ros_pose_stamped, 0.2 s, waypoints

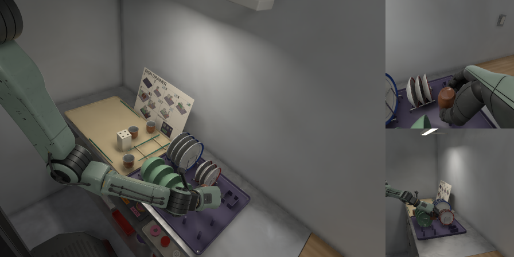R 566 -318 940, 38 44 -81, 80 -59 5, 47, tips 20 22 149, 31 87 150, 8 88 150, -13 52 67. Base. Camera 60 -622 1729, 59 51 -63, 74 -65 16
pose: {position: {x: 0.5657, y: -0.3179, z: 0.9400}, orientation: {x: -0.847, y: -0.435, z: -0.284, w: 0.114}}
gripper: {position: 0.0466}
thumb: {thumb_x: 0.0195, thumb_y: 0.0220, thumb_z: 0.1485}
index: {index_x: 0.0311, index_y: 0.0872, index_z: 0.1500}
middle: {middle_x: 0.0080, middle_y: 0.0881, middle_z: 0.1501}
ring: {ring_x: -0.0135, ring_y: 0.0521, ring_z: 0.0671}
base: {forward: 0.0000, left: 0.0000, turn_left: 0.000}

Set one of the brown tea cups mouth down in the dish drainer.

pose: {position: {x: 0.5591, y: -0.3254, z: 0.8800}, orientation: {x: -0.851, y: -0.428, z: -0.284, w: 0.113}}
gripper: {position: 0.0322}
thumb: {thumb_x: 0.0206, thumb_y: 0.0330, thumb_z: 0.1475}
index: {index_x: 0.0305, index_y: 0.0821, index_z: 0.1493}
middle: {middle_x: 0.0078, middle_y: 0.0816, middle_z: 0.1490}
ring: {ring_x: -0.0135, ring_y: 0.0522, ring_z: 0.0671}
base: {forward: 0.0000, left: 0.0000, turn_left: 0.001}
